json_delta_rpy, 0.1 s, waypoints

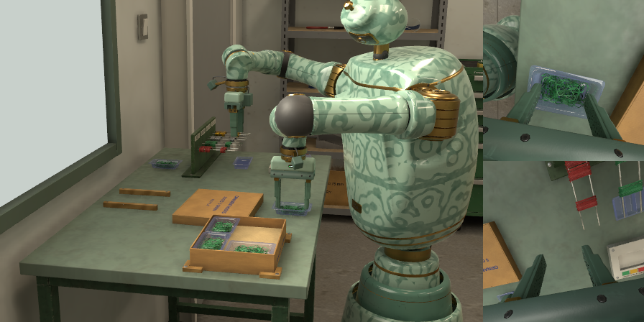R 401 -346 960, 0 0 -100, -49 -87 0, 54. L 327 -34 827, 0 0 -100, 91 -42 0, 64. Base. Camera 850 1479 1367, -24 -94 -26, -97 25 0

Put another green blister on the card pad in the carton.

{"right": {"position": {"x": 17.1, "y": -14.7, "z": -0.1}, "rotation": {"roll": 0.0, "pitch": 0.0, "yaw": -6.8}}, "left": {"position": {"x": -0.1, "y": 0.0, "z": 19.9}, "grip": 0.61}, "base": {"forward": -0.6, "left": 0.6, "turn_left": -0.1}}
